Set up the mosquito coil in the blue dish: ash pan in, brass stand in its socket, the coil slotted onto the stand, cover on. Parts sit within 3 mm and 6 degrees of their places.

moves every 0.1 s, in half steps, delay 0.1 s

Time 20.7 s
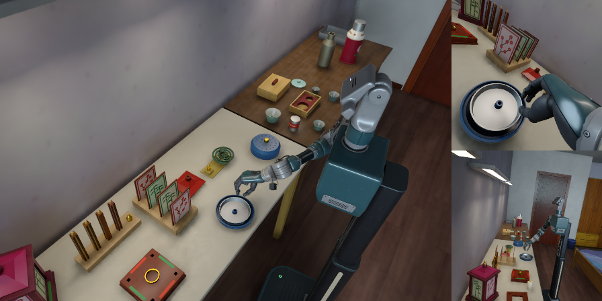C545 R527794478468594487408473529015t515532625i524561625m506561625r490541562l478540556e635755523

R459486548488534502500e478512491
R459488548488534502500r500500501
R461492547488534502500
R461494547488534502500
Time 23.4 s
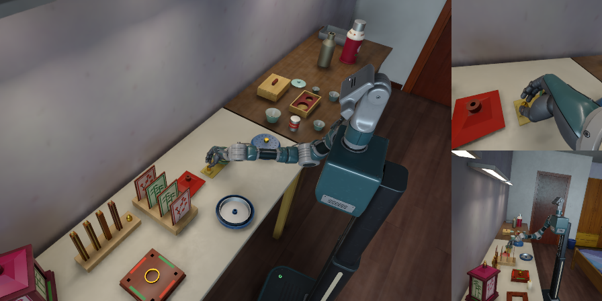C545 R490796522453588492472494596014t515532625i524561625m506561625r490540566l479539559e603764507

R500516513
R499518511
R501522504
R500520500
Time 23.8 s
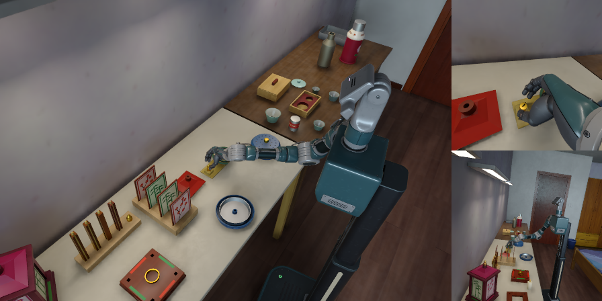C545 R489800525453588492472494596035t515522625i524572625m506572625r490540566l479539559e603764508

R501522497
R501522497
R503522497
R501516497
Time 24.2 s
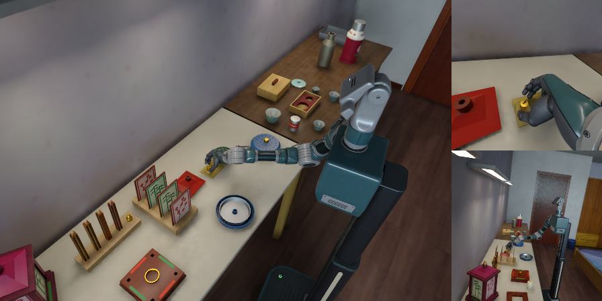C545 R489805525453588492472494596036t515521625i524572625m506572625r490540566l479539559e603765507

R501510497
hold
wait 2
Rt500506500i500495500m500496500
hold
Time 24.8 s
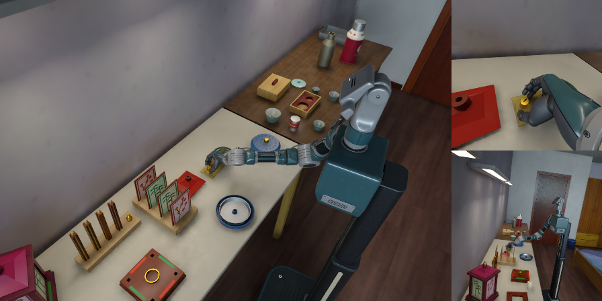C545 R489807525453588492472494596035t515522625i524572625m506572625r490540566l479539559e603765506

Rt500506500m500496500
Rt500505500i500495500m500496500
Rt500505500m500496500
Rt500504500i500495500m500496500
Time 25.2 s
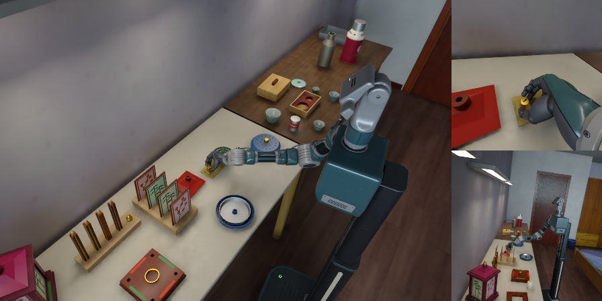C545 R489807525453588492472494596024t515528625i524567625m506567625r490540566l479539559e603765506

Rt500505500i500495500m500495500
Rt500500499i500495500m500496500
Ri499500500m500495500
Rt500505499i499498500m500499500
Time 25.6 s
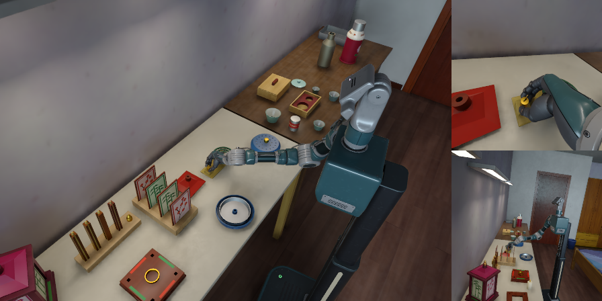C545 R489807525453588492472494596016t515531625i524561626m506561625r490540566l479539559e603765506

Rt501513497i499496498m500498498r500500498l500500499
Rt502519495i499492497m500496497r500500497l501500497
R501492497t502519494i498491497m500493497
R499480498t502517494i498491497r500500497l501501497
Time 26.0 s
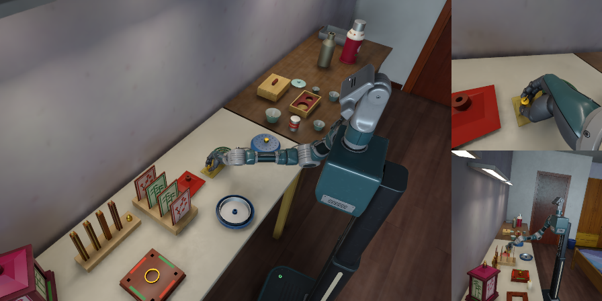C545 R489807525453588492472494596013t515533624i524561625m506561625r490540564l479539557e603765506

R503468495r500500497l501500497
R506460485502496499500m499492497
R516458467502488499500t502516495r500500497l500500498
R529460442500480500500e534498518
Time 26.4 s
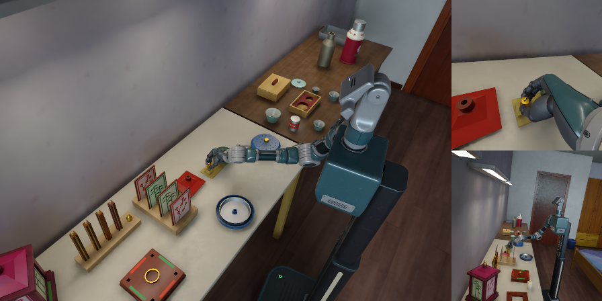C545 R490801524453588492471494595013t515534624i524561625m506561625r490540561l480539554e604764507

R542466423500472500500e547498520
R546474411500466500500r500501498l500501498e550498517
R547484406500464500500e549496515
R545492409500464500500
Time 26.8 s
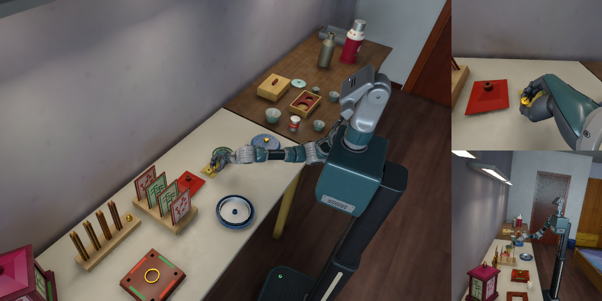C545 R498794510456588484454493588013t515534624i524561625m506561625r491540558l479540553e613764510

R546498411500462500500r499501499l500501499
R546500411498462501500
R545502409498462501500
R547508406500462500500r500501499l500501500e530490513
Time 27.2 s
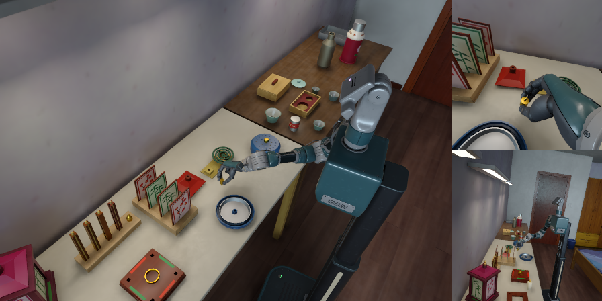C545 R507794491461588473432493573013t515534624i524561625m506561625r490542557l478541551e622763513

R547514408500466500500e526494508
R543518416500470500500e523498501
R535522429500478500500e519502494
R523520450500486500500
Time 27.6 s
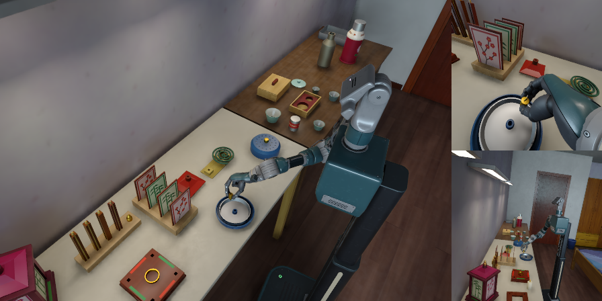C545 R518797470470588464415493552013t515534624i524561625m506561625r490542556l478542551e628763513

R512514473500492500500
R505508490
R503502497
hold
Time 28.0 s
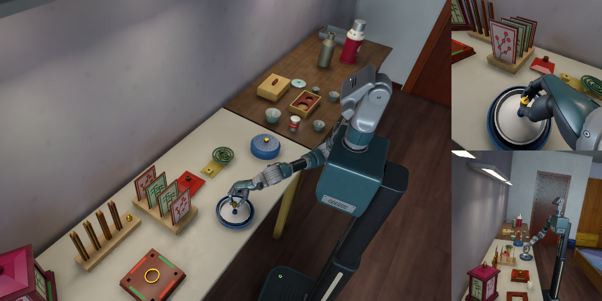C545 R521800465472588463413493548013t515534624i524561625m506561625r490542556l478542551e629763512

hold
R503506495502500499500
R506516492506500498500
R506520492506500498500
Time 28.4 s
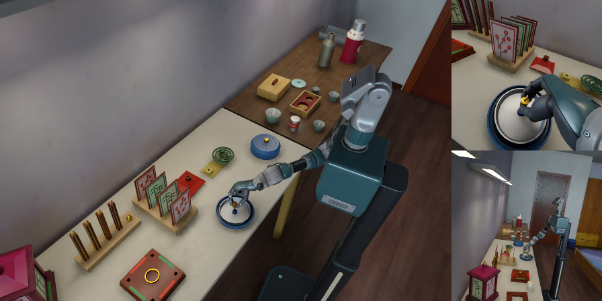C545 R521801465472589464413492548013t515534624i524561625m506561625r490542556l478542551e629764511

R504520494506500498500
R503518497
R501518497
R501516497
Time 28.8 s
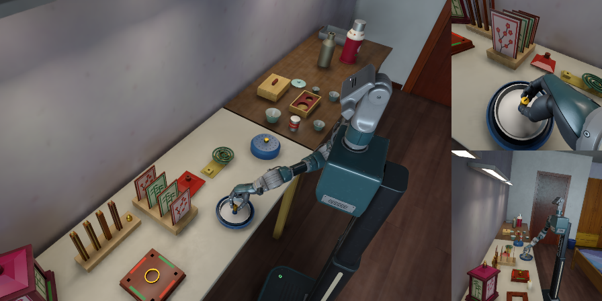C545 R522805465473590466413492548013t515534624i524561625m506561625r490542556l478542551e629765510

R501516497
R501510497
hold
hold
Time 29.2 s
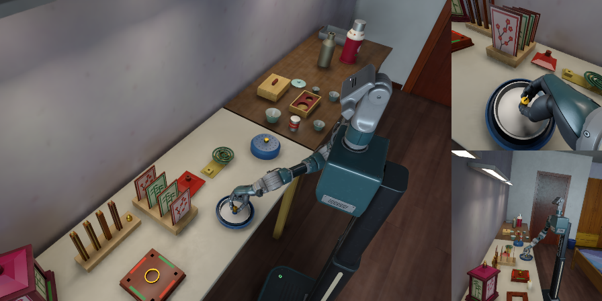C545 R522807465473590466413492548013t515534624i524561625m506561625r490542556l478542551e630765509

R501500497t501508498i499495499m500496499
R501498497t500499500i500499500m500499500
Ri500501500m500501500
R501496497t500499500i500502500m500502500
R501484496t500499500i500502500m500502500
R500468500t500498500i500503500m500503500
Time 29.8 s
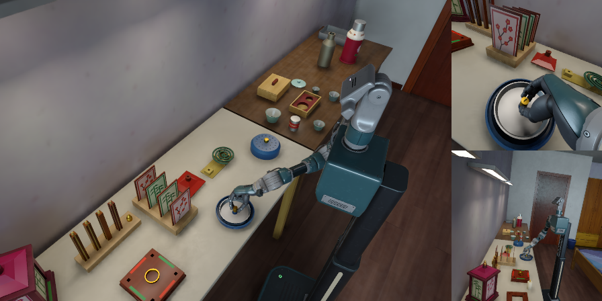C545 R522806464473590466413492548017t515531624i524564626m506563625r490542556l478542551e630765509

R494454515504502499500t500492500i500507500m500507500r500500503l501498502
R491446535505504496500i500505500m500506500r500499504l500499503
R483450563506504494500r500497504l501498506e476474548
R477462584506504492500r500499505l500499504e475464559
